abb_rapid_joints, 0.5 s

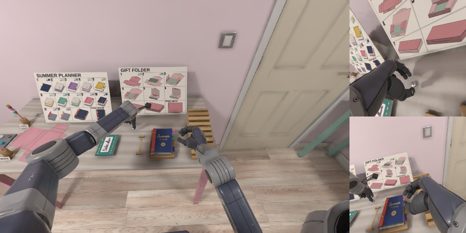R joints -36 -7 17 122 -7 -48 65, 482 -64 178, 49 62 -61, 85 -48 20, 13, tips 15 33 124, 24 61 126, 6 61 125, -10 40 66, -21 39 60. L joints 18 67 -83 45 34 -60 68, 698 196 38, 0 0 -100, -89 -46 0, 32, tips 15 -23 124, 24 -71 125, 6 -70 125, -10 -40 66, -21 -40 59. Torso joints 601. Base. Camera 115 -6 665, 71 -6 -71, -8 -100 0
T_ROB_R: MoveAbsJ [-36.2,-7.0,16.9,122.0,-7.5,-47.5,64.8], vmax, fine, tool0;
T_ROB_R: g_MoveTo 13.1;
T_ROB_R: Set_thumb [14.6,32.8,124.2];
T_ROB_R: Set_index [23.9,61.1,125.8];
T_ROB_R: Set_middle [6.4,60.7,125.2];
T_ROB_R: Set_ring [-10.0,40.0,65.9];
T_ROB_R: Set_little [-21.0,38.6,59.7];
T_ROB_L: MoveAbsJ [17.7,66.8,-83.0,44.8,34.1,-60.1,67.7], vmax, fine, tool0;
T_ROB_L: g_MoveTo 32.1;
T_ROB_L: Set_thumb [14.8,-23.4,124.4];
T_ROB_L: Set_index [23.7,-70.6,125.4];
T_ROB_L: Set_middle [6.4,-70.3,125.4];
T_ROB_L: Set_ring [-9.9,-40.2,66.3];
T_ROB_L: Set_little [-21.0,-39.6,58.9];
Set_torso [600.6];
Set_base [0.0,0.0,0.0];

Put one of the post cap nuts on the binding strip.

T_ROB_R: g_MoveTo 13.6;
T_ROB_R: Set_thumb [14.6,32.0,124.5];
T_ROB_R: Set_middle [6.3,60.6,125.5];
T_ROB_R: Set_ring [-10.2,39.9,65.1];
T_ROB_R: Set_little [-20.6,38.6,59.7];
T_ROB_L: MoveAbsJ [17.3,66.3,-83.1,44.1,33.7,-59.4,68.1], vmax, fine, tool0;
T_ROB_L: g_MoveTo 32.4;
T_ROB_L: Set_thumb [14.7,-23.5,124.4];
T_ROB_L: Set_index [23.8,-70.1,125.3];
T_ROB_L: Set_middle [6.4,-70.3,125.2];
T_ROB_L: Set_little [-21.4,-39.5,58.6];
